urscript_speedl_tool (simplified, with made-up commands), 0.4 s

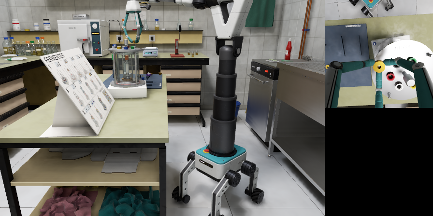R -148 52 1380, 3 100 0, -56 1 -83, 22, tips 0 -16 198, 15 9 199, -15 9 198. Base. Camera 1157, 0 30 95, 100 0 0

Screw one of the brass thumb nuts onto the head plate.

speedl(in_tool([-0.001, -0.001, 0.039, 0.00, -0.03, -0.07]), a=5)
rq_move(245)
set_thumb([0.000, 0.000, 0.000])
set_index([0.000, 0.000, 0.000])
set_middle([0.000, 0.000, 0.000])
set_base([0.000, 0.000, 0.000])
